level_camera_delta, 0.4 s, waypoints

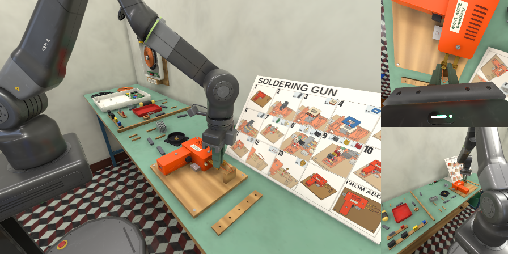R 64 337 411, 0 100 0, 53 0 85, 14. Base. Camera 402, -3 47 88, 100 5 0

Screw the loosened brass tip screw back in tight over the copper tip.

R500499500501463500486 B500500500
